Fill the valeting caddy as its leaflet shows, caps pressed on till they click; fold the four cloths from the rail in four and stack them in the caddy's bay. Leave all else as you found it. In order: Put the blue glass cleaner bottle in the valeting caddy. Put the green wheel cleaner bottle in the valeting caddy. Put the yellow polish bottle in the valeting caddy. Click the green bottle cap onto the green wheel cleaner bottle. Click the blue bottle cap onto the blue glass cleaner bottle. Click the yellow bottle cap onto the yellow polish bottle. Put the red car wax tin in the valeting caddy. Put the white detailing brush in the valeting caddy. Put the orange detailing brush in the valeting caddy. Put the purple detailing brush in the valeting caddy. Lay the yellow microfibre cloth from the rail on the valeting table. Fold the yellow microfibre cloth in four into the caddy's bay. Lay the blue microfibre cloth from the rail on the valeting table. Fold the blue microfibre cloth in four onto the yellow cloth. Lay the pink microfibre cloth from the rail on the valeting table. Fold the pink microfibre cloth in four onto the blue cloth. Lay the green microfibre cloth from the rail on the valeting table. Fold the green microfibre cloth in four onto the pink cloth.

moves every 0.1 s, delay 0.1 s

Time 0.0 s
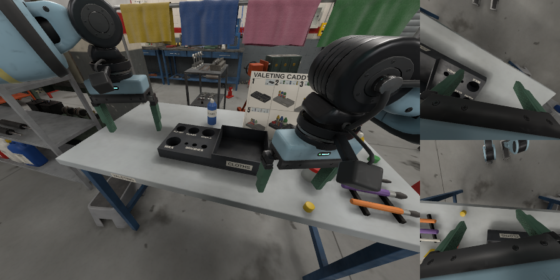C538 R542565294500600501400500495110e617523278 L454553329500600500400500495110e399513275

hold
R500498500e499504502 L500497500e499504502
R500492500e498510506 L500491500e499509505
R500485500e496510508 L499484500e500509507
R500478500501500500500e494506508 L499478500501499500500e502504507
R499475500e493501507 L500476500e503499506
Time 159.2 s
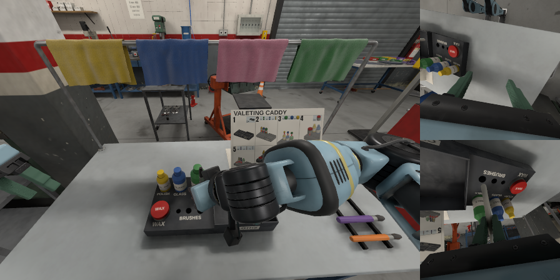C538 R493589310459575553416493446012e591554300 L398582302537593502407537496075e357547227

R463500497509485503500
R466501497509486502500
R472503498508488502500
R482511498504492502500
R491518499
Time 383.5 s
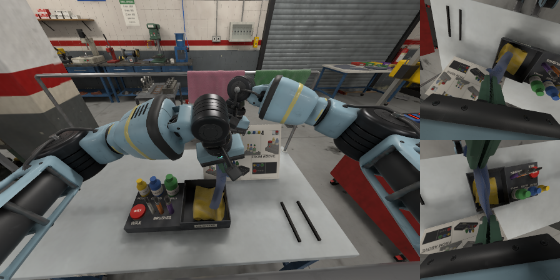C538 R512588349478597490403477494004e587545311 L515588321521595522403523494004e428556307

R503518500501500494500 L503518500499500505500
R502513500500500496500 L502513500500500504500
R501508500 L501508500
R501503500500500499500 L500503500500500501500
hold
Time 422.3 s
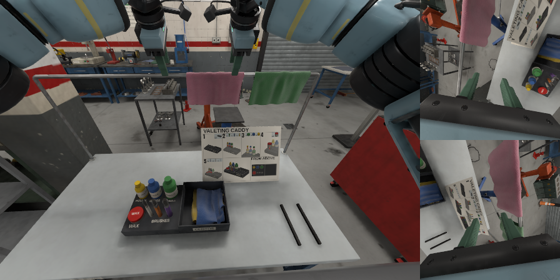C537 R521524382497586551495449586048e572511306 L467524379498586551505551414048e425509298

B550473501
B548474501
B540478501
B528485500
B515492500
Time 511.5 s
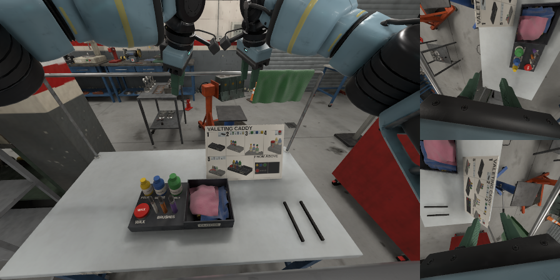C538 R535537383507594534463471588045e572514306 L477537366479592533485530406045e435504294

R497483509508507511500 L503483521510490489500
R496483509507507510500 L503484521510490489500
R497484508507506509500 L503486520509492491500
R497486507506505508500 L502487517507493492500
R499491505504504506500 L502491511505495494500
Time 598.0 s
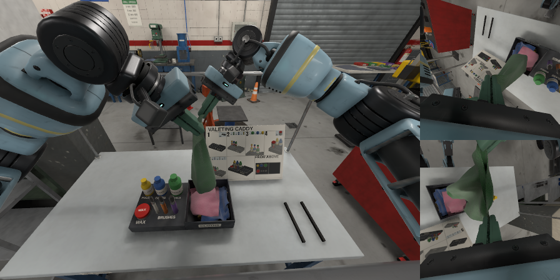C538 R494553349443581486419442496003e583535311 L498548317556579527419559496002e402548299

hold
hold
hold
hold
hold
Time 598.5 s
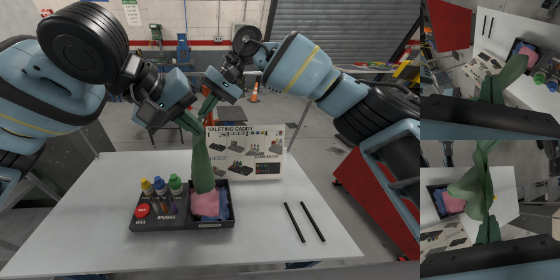C538 R494553349443581486419442496003e583535311 L498548317556579527419559496002e402548299

hold
hold
hold
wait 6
B500502501
B501505502
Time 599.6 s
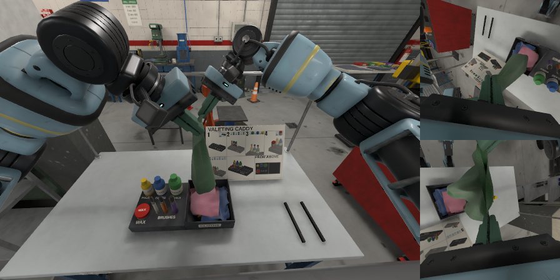C538 R494553349443581486419442496003e583535311 L498548317555579527419559496002e402548299

B501508503
B501510504
B502513506
B502517507
B502520508
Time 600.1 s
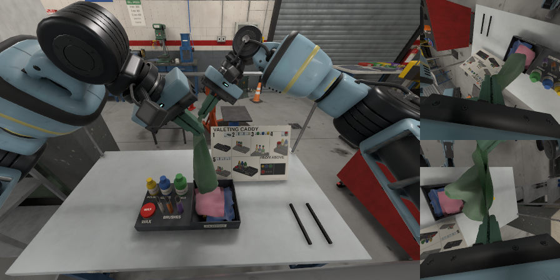C538 R494553349442581486419441496003e583535311 L497548317555579527419558496002e403548300

B502522509
L499499499 B503524510
B504527511
B504529512
B503531513
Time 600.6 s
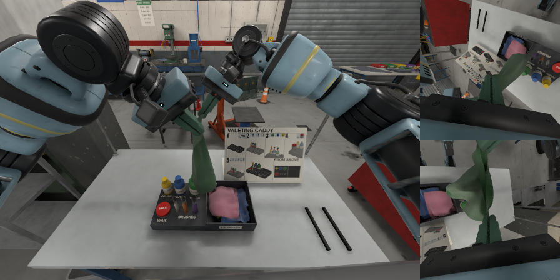C538 R494553349442581486419441496003e584535311 L498548317555579527419558496002e403548300

B503534514
B504535515
B504536516
B504537516
B505539516
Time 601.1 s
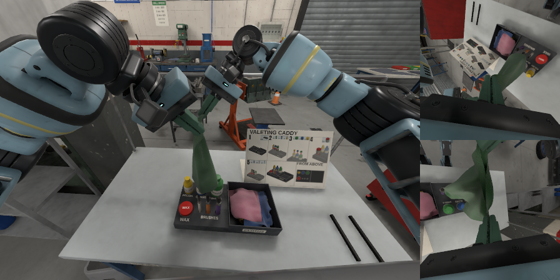C538 R494553349443581486419442496003e585535311 L498548317556579527419559496002e404547300

B505539516
B504539516
B504540517
B505540517
R500501501 B505540517
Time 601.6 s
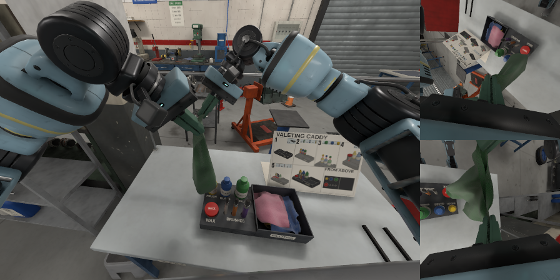C538 R494553349442581486419442496003e585535311 L498548317556579527419559496002e404548300

B504540516
B504539516
B504537516
B504536516
B504535515
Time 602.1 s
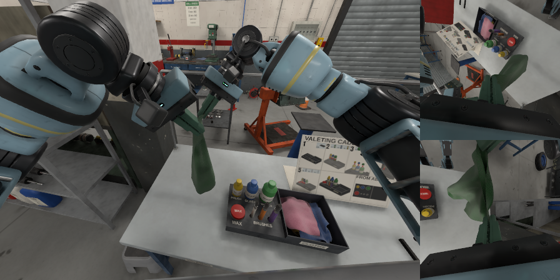C538 R494553349443581486419442496003e585535311 L498548317556578527419559496002e404548300

B504533513
B504531513
B504529512
B503527511
B503525510
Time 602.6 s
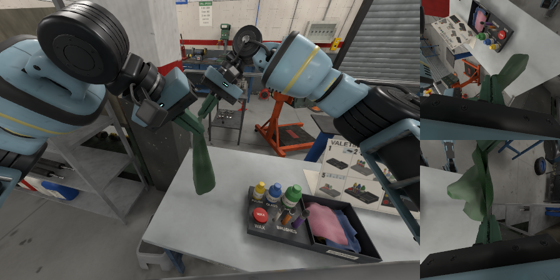C538 R494553349443581486419442496003e585535311 L498548317556578527419559496002e404548300

B502522510
B502519508
B502516507
B502514506
B502511505
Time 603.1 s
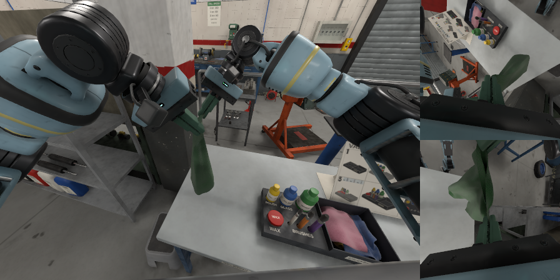C538 R494553349443581486419442496003e584535311 L498548317556578527419559496002e403548300

B501508503
hold
hold
hold
hold
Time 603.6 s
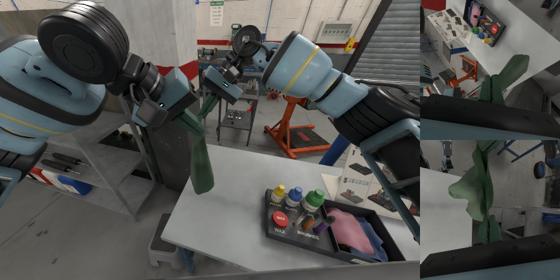C538 R494553349442581486419442496003e583535311 L498548317556578527419559496002e402548300

hold
hold
hold
hold
R500500500500500500500 L500500500
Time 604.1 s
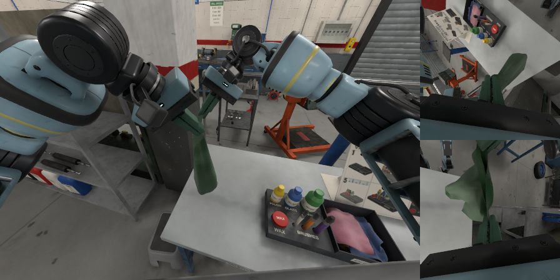C538 R494553349442581486419441496003e583535311 L498548317556579527419559496002e402548299

R500500500 L500500500
hold
R500502501 L499501500
R500504502500501499500 L498503501500501501500
R498510504500502498500 L496508502500502503500
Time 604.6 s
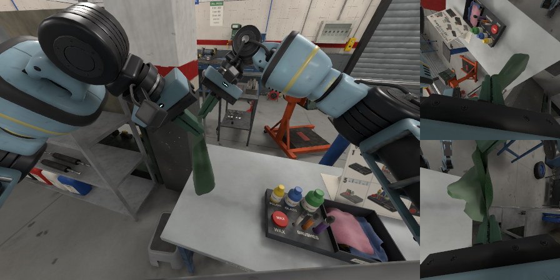C538 R494553349443581486419442496003e582535311 L497548318556579527419559496002e402548299

R496515505501503496500 L493514504500503504500
R495520507501504495500 L490519505499503505500
R494523508501504494500 L488522506499504506500
R494526509500505493500 L487524507500505507500
R493526509501505493500 L487524507500505507500
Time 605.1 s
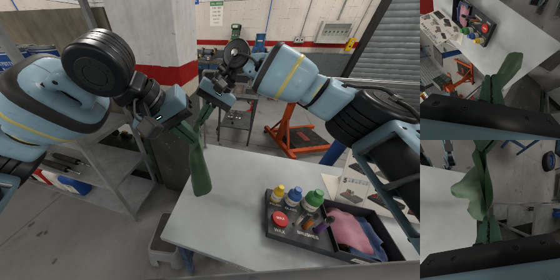C538 R492562352449585489414449501003e579536312 L493557320550583524414551501002e399551298

R493526509501505493500 L486524507500505507500
R494525509500505493500 L486525506500505507500
R494526509500506493500 L487525506500505507500
R493526508500505493500 L487525506500505507500
R494526509500505493500 L487524507500505508500
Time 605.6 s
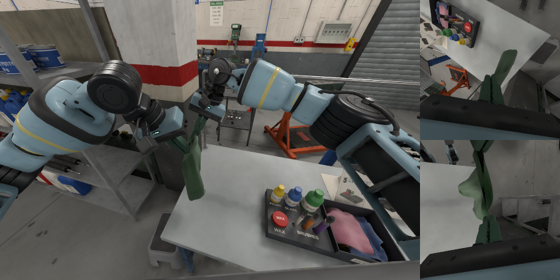C538 R488575356459591493409460510003e572539314 L486570324542589520409540510002e396557296

R494525509500505493500 L487524506500505508500
R494525508500505492500 L486525506501505507500
R494526508500505492500 L486525506501504507500
R493525508500505493500 L486524506501504507500
R494525508500506493500 L487524506501505507500
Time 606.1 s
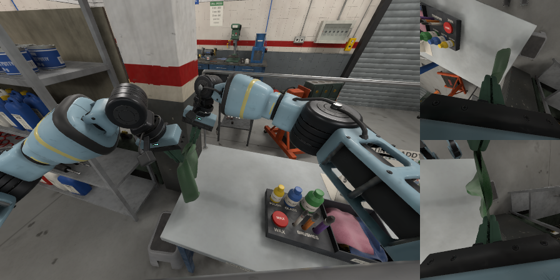C538 R484588359470595494406472518003e561542314 L479583328532593519406529518002e394561294

R495524508500505493500 L487523506501505507500
R495522508500504494500 L488521505500504506500
R496517506500504495500 L490516504500503505500
R498512505500503496500 L493511502500502504500
R500506504 L496506500
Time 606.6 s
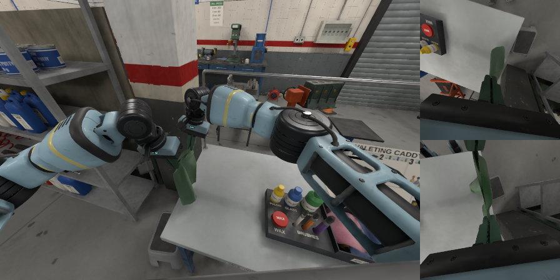C538 R480599362480598494405482526003e549546313 L474593331524595519405519525002e392564292

L499503500500501501500
hold
R502501502
hold
hold
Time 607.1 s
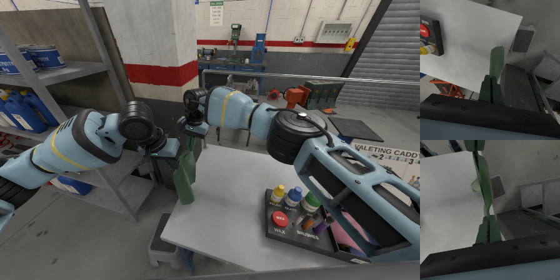C538 R480600362480598494405483526003e547547313 L473594332523595519405518526002e392565292

hold
hold
hold
hold
hold
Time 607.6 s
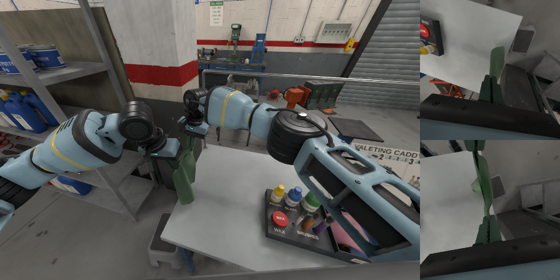C538 R480600362480598494405483526003e547547313 L474594332523595519405518526002e392565292

hold
hold
hold
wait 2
R499501501 L497500498
R497501500 L494500497
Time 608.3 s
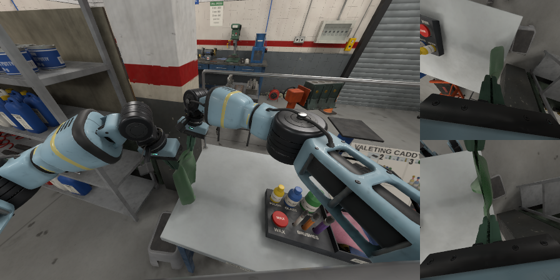C538 R480600362480598494405483526003e547547313 L473594332523595519405518526002e392565292

R492501499 L490500496
R488500498 L486500495
R484500497 L482500494
R483501496 L481501494
R483501496 L481501494
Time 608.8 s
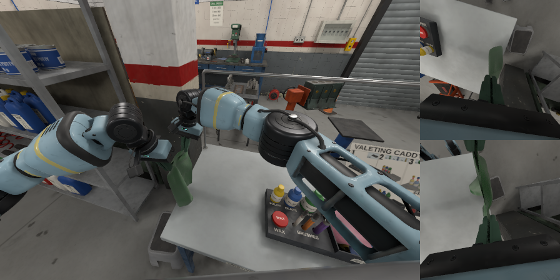C538 R473600360480598494405483526003e542547311 L467595330523595519405518526002e387565289

R485502496 L483502494
R490505497 L489505495
R496510498 L495510496e495500495
R502513499 L500513498
R506515500 L504513498
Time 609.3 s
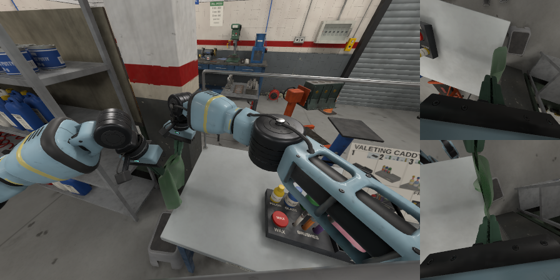C538 R468603358481598494405483526003e536548309 L462598328523595519405518526002e382565284

R508515500 L507514498500500501500
R510514499500500499500 L509514497
R513515498500500498500 L512515496500500502500
R514516498500501498500 L514516496500500502500
R515516498500501498500 L515516496500500502500
